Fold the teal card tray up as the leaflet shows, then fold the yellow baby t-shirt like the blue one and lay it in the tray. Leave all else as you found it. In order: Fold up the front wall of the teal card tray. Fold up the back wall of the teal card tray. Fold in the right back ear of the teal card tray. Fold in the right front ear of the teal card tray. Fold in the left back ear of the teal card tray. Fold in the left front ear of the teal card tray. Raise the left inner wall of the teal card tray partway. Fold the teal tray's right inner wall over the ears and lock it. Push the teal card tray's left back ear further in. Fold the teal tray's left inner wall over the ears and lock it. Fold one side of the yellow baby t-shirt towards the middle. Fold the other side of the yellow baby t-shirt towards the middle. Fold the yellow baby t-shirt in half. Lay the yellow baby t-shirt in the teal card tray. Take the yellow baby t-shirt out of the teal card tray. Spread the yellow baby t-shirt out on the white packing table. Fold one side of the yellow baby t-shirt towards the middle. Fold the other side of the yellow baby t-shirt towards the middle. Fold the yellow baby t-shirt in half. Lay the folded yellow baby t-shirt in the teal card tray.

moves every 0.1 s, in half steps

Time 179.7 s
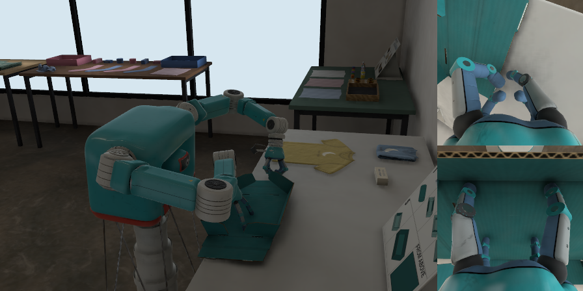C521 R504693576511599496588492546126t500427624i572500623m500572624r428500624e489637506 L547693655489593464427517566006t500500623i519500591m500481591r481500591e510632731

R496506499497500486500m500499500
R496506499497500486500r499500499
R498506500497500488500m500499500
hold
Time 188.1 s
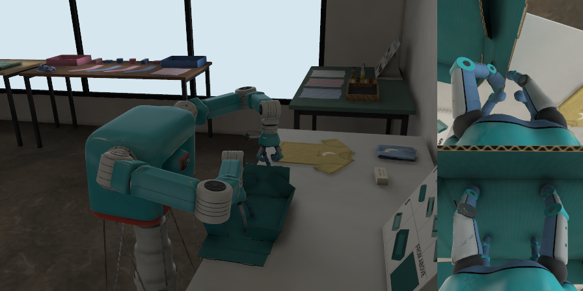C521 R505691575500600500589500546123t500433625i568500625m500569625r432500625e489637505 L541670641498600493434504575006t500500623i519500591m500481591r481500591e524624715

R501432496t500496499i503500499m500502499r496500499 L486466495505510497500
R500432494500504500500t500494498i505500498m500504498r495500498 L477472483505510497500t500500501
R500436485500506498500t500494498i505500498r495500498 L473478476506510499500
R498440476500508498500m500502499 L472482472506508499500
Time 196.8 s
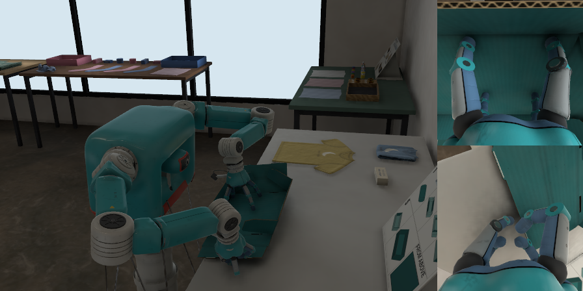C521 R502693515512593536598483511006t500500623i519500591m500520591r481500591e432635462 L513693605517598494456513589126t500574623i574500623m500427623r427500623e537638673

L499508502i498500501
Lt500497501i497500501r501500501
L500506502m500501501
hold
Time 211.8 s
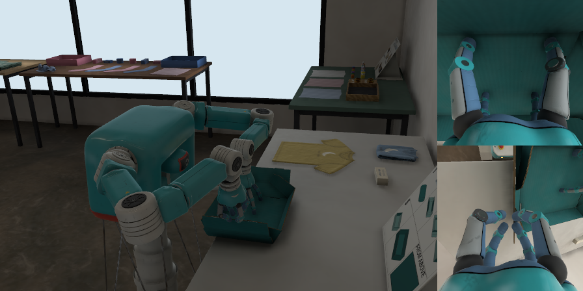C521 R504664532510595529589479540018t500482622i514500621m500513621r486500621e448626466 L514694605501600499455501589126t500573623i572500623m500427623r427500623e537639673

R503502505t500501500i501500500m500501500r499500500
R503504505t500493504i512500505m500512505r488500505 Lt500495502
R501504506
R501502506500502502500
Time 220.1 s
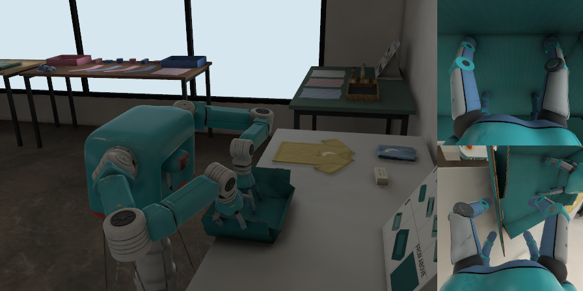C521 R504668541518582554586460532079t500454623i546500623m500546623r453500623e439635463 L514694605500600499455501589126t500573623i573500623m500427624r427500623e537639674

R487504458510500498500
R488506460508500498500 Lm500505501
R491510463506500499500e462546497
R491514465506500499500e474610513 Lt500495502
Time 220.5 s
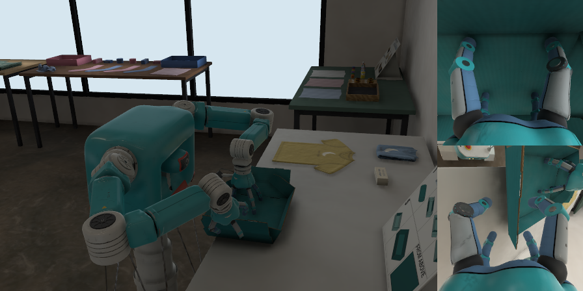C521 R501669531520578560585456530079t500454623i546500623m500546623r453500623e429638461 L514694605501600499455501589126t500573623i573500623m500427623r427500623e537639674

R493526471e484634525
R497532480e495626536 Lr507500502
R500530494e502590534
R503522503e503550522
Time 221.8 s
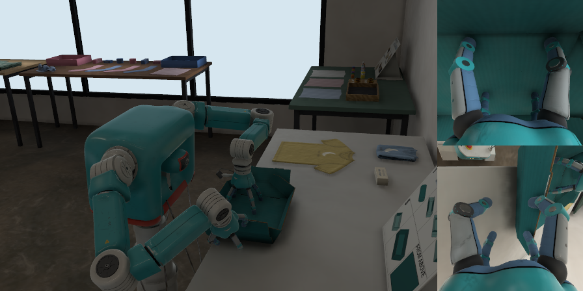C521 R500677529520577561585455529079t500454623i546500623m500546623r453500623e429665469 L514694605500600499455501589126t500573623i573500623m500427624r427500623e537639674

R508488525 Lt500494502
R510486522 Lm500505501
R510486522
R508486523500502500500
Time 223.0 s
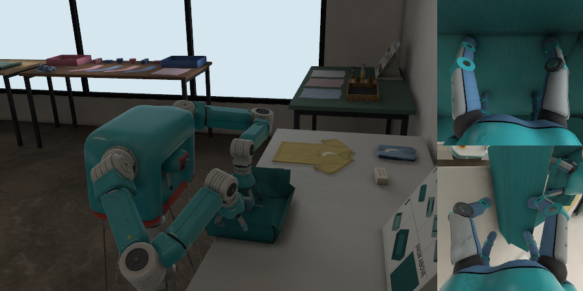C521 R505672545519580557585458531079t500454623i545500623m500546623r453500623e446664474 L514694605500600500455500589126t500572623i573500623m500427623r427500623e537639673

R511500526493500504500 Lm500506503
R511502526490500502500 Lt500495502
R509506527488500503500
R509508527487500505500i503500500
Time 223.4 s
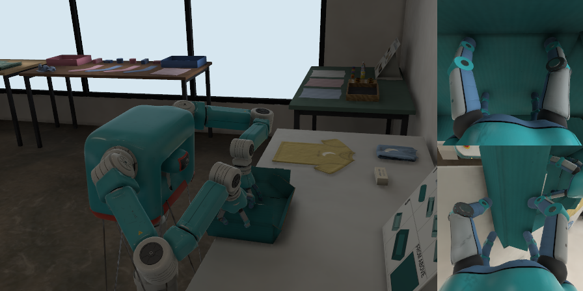C521 R507673550517584552586461534079t500454623i545500623m500546623r453500623e454662477 L514694605501600499455501589126t500573623i573500623m500427623r427500623e537639674

R510512522487500505500
R509514520485500506500
R506514515486502503500i503500500m500501500
R504512509490500502500
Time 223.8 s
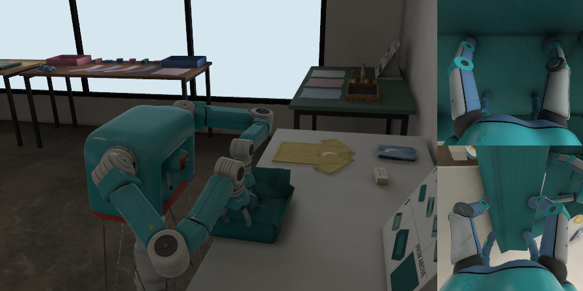C521 R508675554514589543587469537078t500454623i546500623m500545623r453500623e461660481 L514694605501600499455501589126t500573623i573500623m500427623r427500623e537639673

R501508504494500501500
Li494500503
hold
Lm500506502
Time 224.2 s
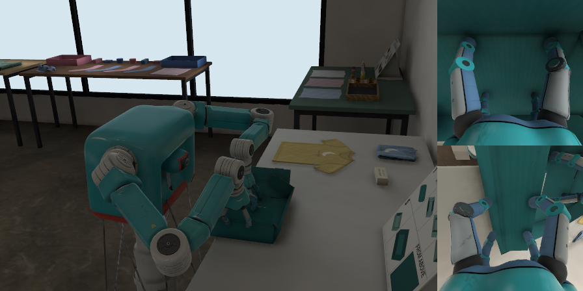C521 R508677555514591540588470538079t500454623i547500623m500546623r453500623e462660481 L514694605500600499455501589126t500573623i573500623m500427623r427500623e537639674

R500504500i501500501 Lr506500502
R500506500
R500508500
R500510500
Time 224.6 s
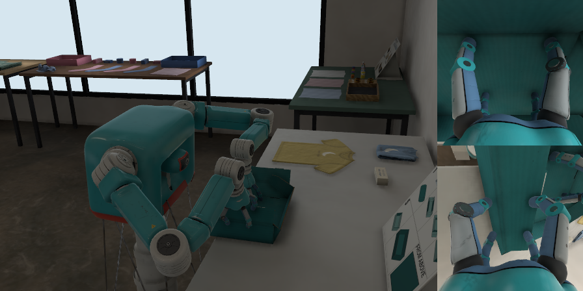C521 R508677555514590540588470537079t500454623i547500623m500546623r453500623e462660481 L514694605500600499455501589126t500573623i573500623m500427623r427500623e537639674

R500512500496500501500i500500501
R500514500
R500516500i499500501
R500518498496498501500i498500501 Li495500502
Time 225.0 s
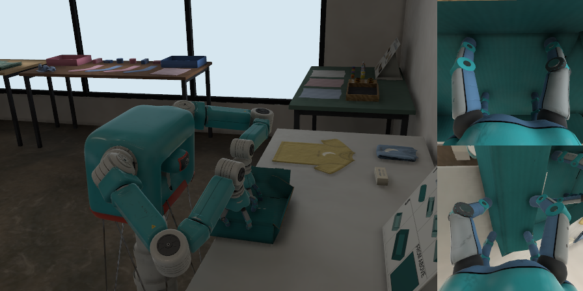C521 R509678555514591540588470537080t500454623i549500623m500547623r453500623e461661481 L514694605500600499455501589126t500573623i573500623m500427623r427500623e537639674

R500520498i497500501
R497520497m500499500
R497520495i495500500
R497520495
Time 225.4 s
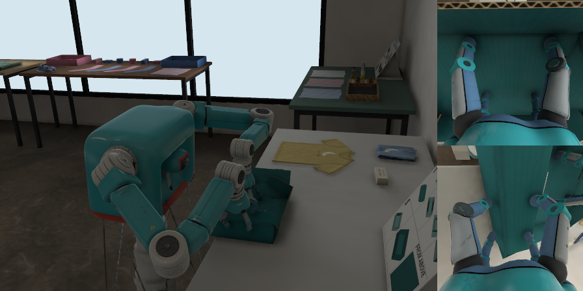C521 R509680555513591540588470538081t500454623i550500623m500548623r453500623e461662481 L514694605500600499455501589126t500573623i573500623m500427623r427500623e537639674

R499518494i494500500m500497500 Li495500501
Ri493500500
Ri492500501m500496501 Lr506500503
Ri491500501m500495501
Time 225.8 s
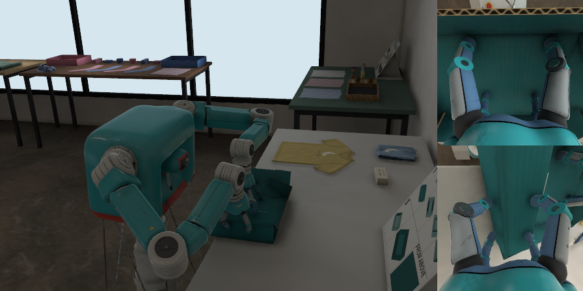C521 R508681555514590540588470538082t500454623i550500623m500549623r453500623e460662481 L514694604500600499455501589126t500573623i573500623m500427623r427500623e537639673

Ri490500501
Rm500494501
Ri489500500 Lr506500502
R499514494i488500500m500493500 Li495500502
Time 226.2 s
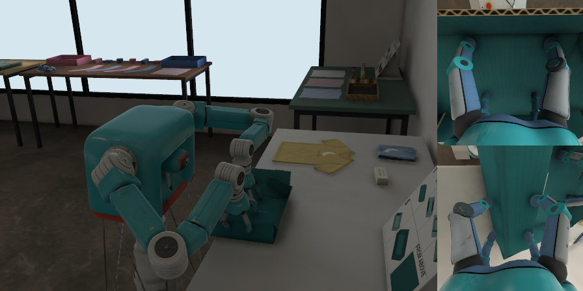C521 R508681555514590540587470538081t500454623i550500623m500549623r453500623e460662481 L514694604501600500455501589126t500573623i573500623m500427623r427500624e537639673

R498514490 Li495500503
R497514488i487500500m500492500
R497512488i487500500 Lr506500502
R497512486i486500500m500491500
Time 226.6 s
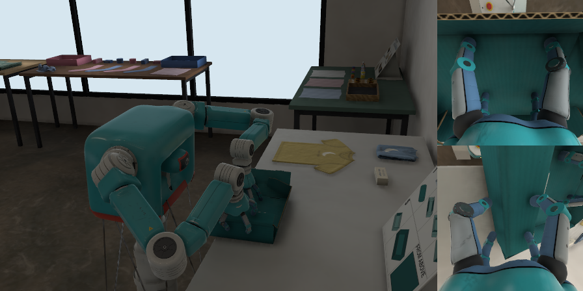C521 R508681554514591540587470538081t500454623i549500623m500549623r453500623e459662480 L514694605500600499455501589126t500573623i573500623m500427623r427500623e537639673

R497512486
R497512486i485500499 Lr506500502
R497512486m500491500
R497512486i485500499
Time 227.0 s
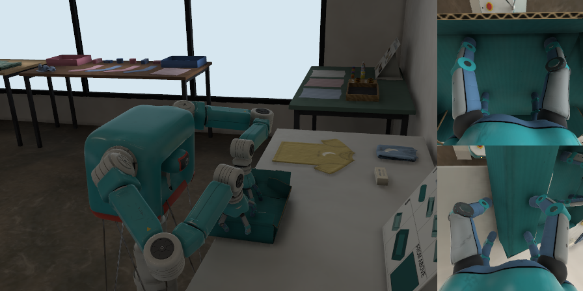C521 R507681552514591540587470538080t500454623i548500623m500547623r453500623e458662479 L514694604500600499455501589126t500573623i573500624m500427623r427500623e537639673

R497514486m500491500
Li494500501
hold
Ri486500500m500491500
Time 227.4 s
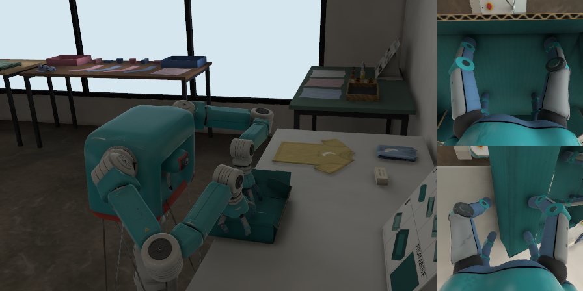C521 R507681551514590541587470538080t500454623i547500623m500547623r453500623e457662479 L514694604500600499455501589126t500573623i573500623m500427623r427500623e537639673

hold
Li495500502
L501520504t500494502
L500510502
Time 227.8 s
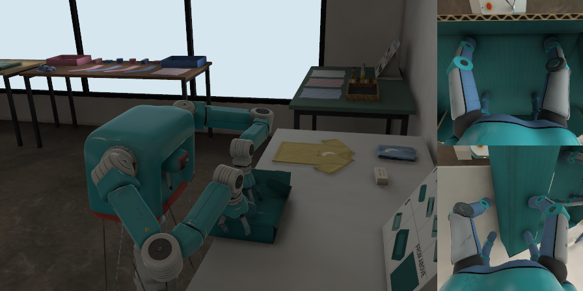C521 R507681551514590541587470538079t500454623i547500623m500547623r453500623e457662479 L514694605500600500455501589126t500573623i573500623m500427623r427500623e537639673

L500498502500500502500
Ri486500499 L501480498497500503500t500495502
R498512492 L502464491493498504500i497500502
L506466474488498503500t500503500i502500500m500499500r498500500
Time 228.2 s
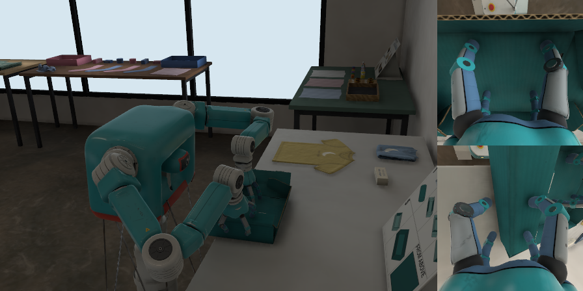C521 R507681551513590541587470538079t500454623i547500623m500546623r453500623e457662478 L514690604499600497454502589122t500567625i568500625m500432625r432500625e537637674

L510482456488498503500t500505498i504500498m500496498r496500498
L514492447489498505500i503500498m500495498r496500498
L513496445489498505500r497500499
L509500444
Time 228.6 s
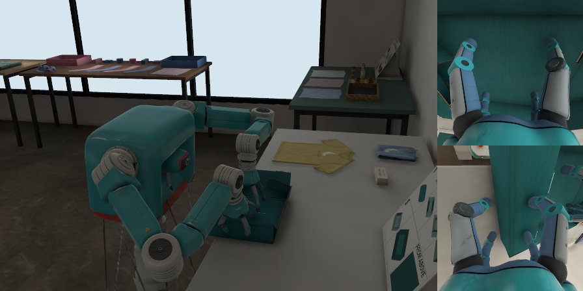C521 R507681551513590540587470538079t500454623i547500623m500546623r453500623e457662478 L517688594496599488453508588126t500572623i572500623m500428623r428500623e537638670

L505504445496500501500t500501500i501500500
Rm500491499 L503506454
L500506467
Ri486500499 L499502482
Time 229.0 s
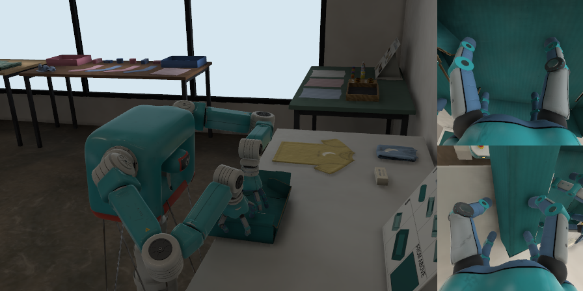C521 R507681551513590540587470538079t500454623i547500623m500546623r453500623e457662478 L517689584495599487453509588126t500573623i573500623m500427623r427500623e536639661

hold
Rm500492500
Ri485500499
Rm500493500
hold
L500500500
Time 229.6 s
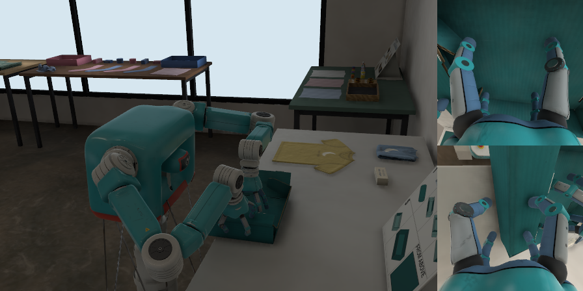C521 R507681551513590540587470538078t500454623i546500623m500545623r453500623e457662478 L517689583495599487453510588126t500573623i573500623m500427623r427500623e536639661

hold
hold
Ri485500498m500494500
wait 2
L500500498
Ri487500499 L499500496
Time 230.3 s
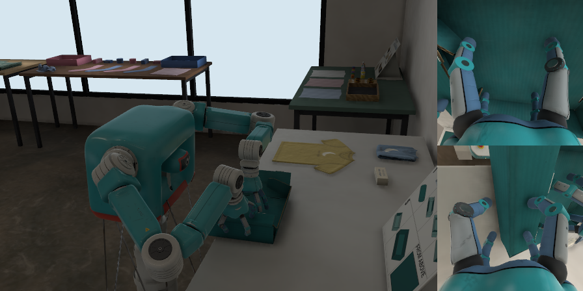C521 R507681551513590540587470538078t500454623i545500623m500545623r453500623e456662478 L517689583495599487453510588126t500573623i573500623m500427623r427500623e536639661

Rm500494501 L498498492
Ri488500499m500495501 L498498490
L498498490
L498498490
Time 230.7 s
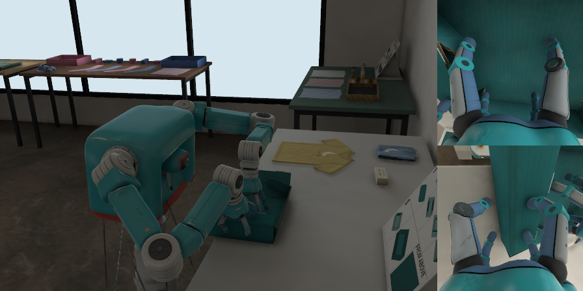C521 R507681551514590540587470538078t500454623i544500623m500546623r453500623e456662478 L517689581495599487453510588126t500573623i573500623m500428623r427500623e536639659

Ri489500500 L497498488
L495498487
Ri490500500 L494500485
Rm500496500 L494500485i501500500m500496498
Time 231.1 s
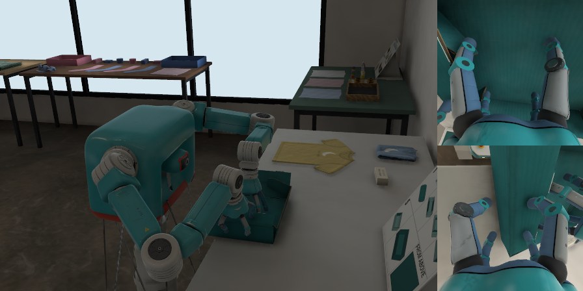C521 R507681550514590540587470538078t500454623i544500623m500545623r453500623e456662478 L516689580495599487452510587126t500573623i572500623m500431624r427500623e535639657

L496498484m500495498
Ri491500500 L497498486m500495498
Ri491500501 L495498487m500495498
Ri492500501 L495496487
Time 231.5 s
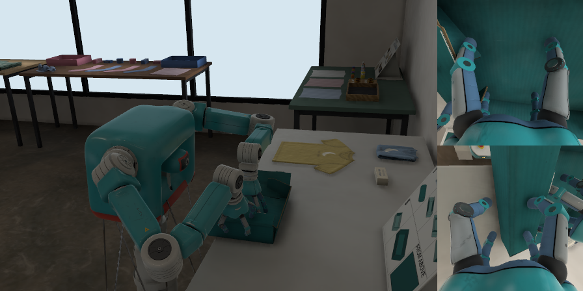C521 R507681550513590540587470538078t500454623i544500623m500545623r453500623e456662478 L516690578495599487452509587126t500573623i572500624m500428624r427500623e535639655

Rm500497500 L494496485m500496498
L494496485i503500499m500495498
Ri493500501 Li504500498
Rm500498501 Li505500498
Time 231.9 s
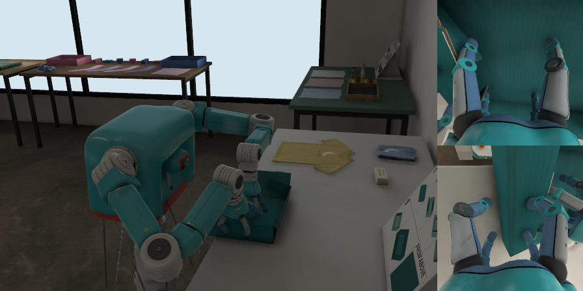C521 R507681550513591540587470539078t500454623i544500623m500545623r453500623e456661478 L515690577495599487453509588126t500573623i570500625m500427623r427500623e535639654

Ri495500501 L498496490i505500497
Ri495500502
Ri496500502m500499501 Li506500497
L496496491
Ri497500502m500500501 Li509500496
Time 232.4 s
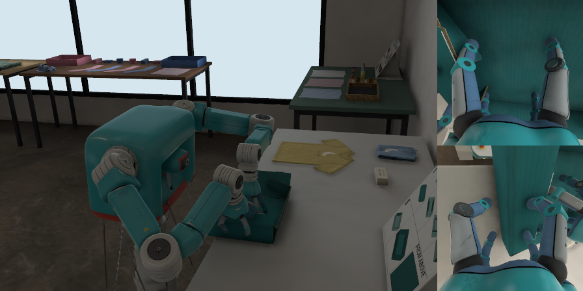C521 R507681550513591540587470539077t500454623i544500623m500544623r453500623e456661478 L515690576495599487453510588126t500573623i570500624m500427623r427500623e535639654

R500514500
R500512498i498500501 L495494489i509500496
R499510496m500501500 Li510500496
R499510496i499500501 L495492489i510500495m500497498
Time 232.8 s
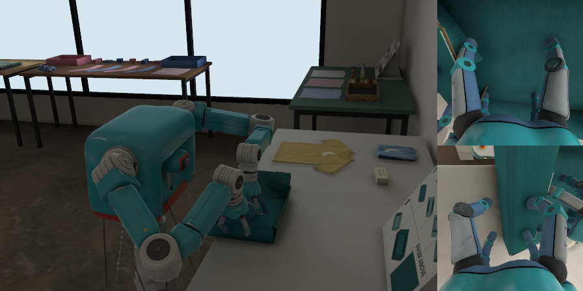C521 R507681549513591540587471539077t500454623i544500623m500544623r453500623e456661478 L515690576495599487453510588126t500573623i572500624m500426623r427500623e535639653

R497508497i500500501m500502500
R497506497m500503501 L496492491
R500502498496502501500i501500501 L494490491m500498499
R500498502m500503501 L494488491m500499500
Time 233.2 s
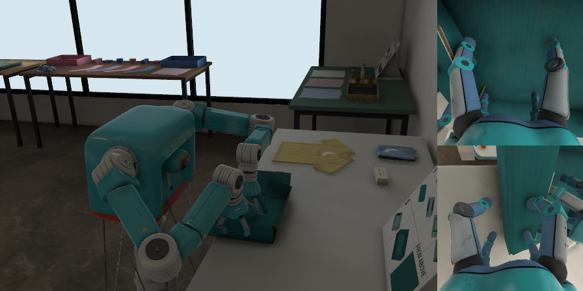C521 R506680548512591540588471539078t500454623i544500623m500545623r453500623e455661477 L515689575495599487453509588126t500573623i573500623m500425622r427500623e534639652

R501496504i502500501 L494488491
R499496504m500503500 L494490493m500502501
R499494504i503500501 L494490493m500503501
R499492504 L494490491
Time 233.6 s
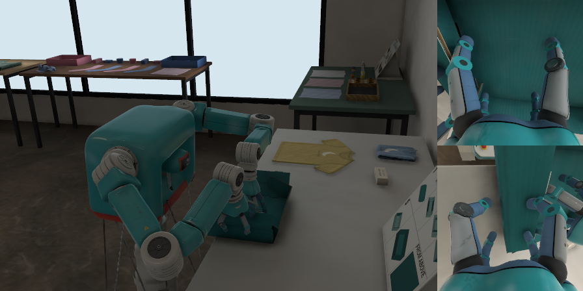C521 R507679548512591539588472538081t500454623i543500624m500548624r453500623e456660477 L515688573495599487453509588126t500573623i576500621m500426623r427500623e534638651

R499490502i504500500m500499499 L494488491i503500499
R498490500i505500500 L496488491
R498490500 L496490491i501500500
R498490499i505500500 L496492491i499500500
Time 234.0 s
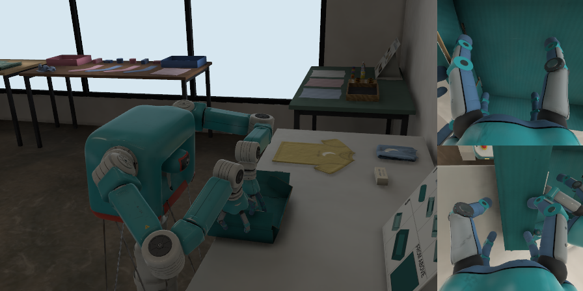C521 R507677548512591539588472539079t500454623i545500623m500546623r453500623e457658477 L514686572495599487453509588126t500573623i577500621m500427623r427500623e534637649

R498490499i505500500 L495492489i498500501
R498490499 L496492491i498500501
L497494495
Ri504500500 Li499500501
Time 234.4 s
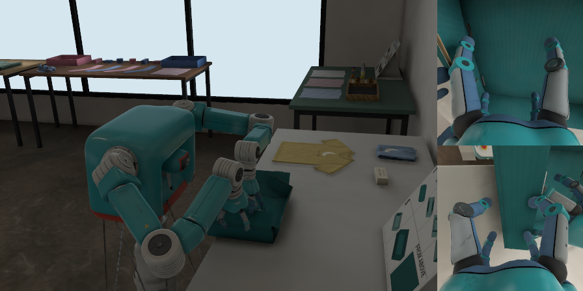C521 R507675548512591539588472538079t500454623i546500623m500546623r453500623e457657477 L513685570495599487453509588126t500573623i575500623m500427623r427500623e533636648

R498498500 L498496500i499500501
hold
Li498500500
hold
hold
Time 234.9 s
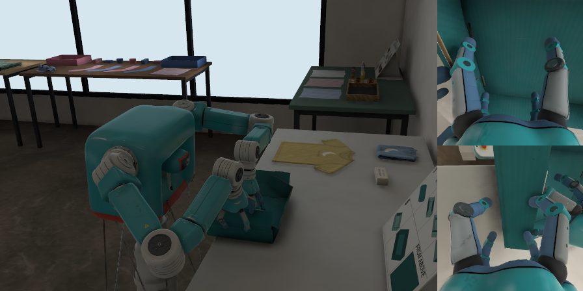C521 R506675548512591539588472538079t500454623i548500623m500546623r453500623e457657477 L513685570495599487453510588126t500573623i572500623m500427623r427500623e533636647

Ri501500500 L498496500
hold
Li502500500
Ri500500501
hold
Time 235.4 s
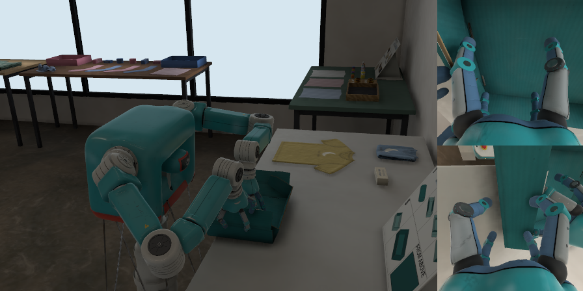C521 R506675548512591539588472538079t500454623i548500623m500546623r453500623e457657477 L513685570495599487453509588126t500573623i573500623m500427623r427500623e533636647

R499502502i499500500 L499500504
R499506504i499500500 L500500508i499500500
R500508508 L502502510
R500508508i498500500 L502502510
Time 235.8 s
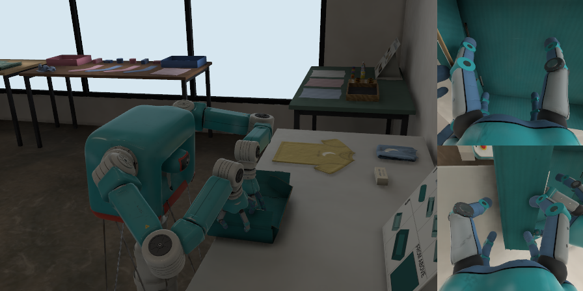C521 R507676549512591539588472538079t500454623i548500623m500546623r453500623e457658477 L514685572495599487453509588126t500573623i572500623m500427623r427500623e534636649

R501510506 L502502510
R500510506i497500500 L500502510
R500510506 L500502508
R500510506i495500500 L502502508
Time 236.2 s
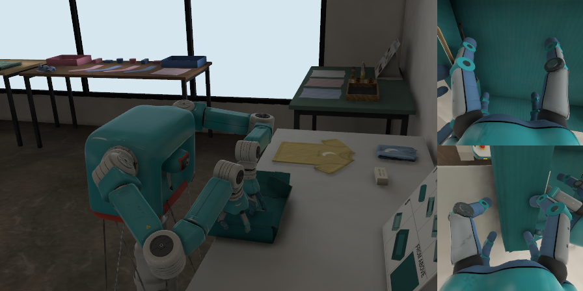C521 R507678550513591539588471538079t500454623i549500623m500547623r453500623e458659478 L514686574495599487453509588126t500573623i572500623m500427623r427500623e534637651

R499512504i495500501 L501502506
R499514504m500499501 L501502506
R501514504i494500501 L499502504
R501514504 L499502504i501500499
